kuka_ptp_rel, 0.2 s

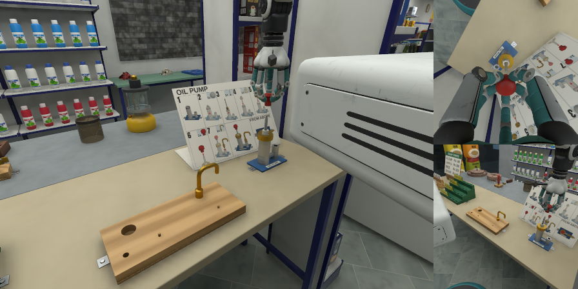R joints 5 37 98 0 44 -9, 615 -46 252, 0 0 -100, 100 8 0, 30, tips 0 -21 146, 20 -6 146, 13 19 146, -15 20 146, -22 -7 145. Torso joints 864. Camera -13 351 420, 86 -30 -42, -33 -94 -1

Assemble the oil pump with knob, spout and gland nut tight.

PTP_REL {A1 -0.12, A2 1.39, A3 -0.05, A4 0.00, A5 -1.32, A6 0.12}
GRIP(15.3)
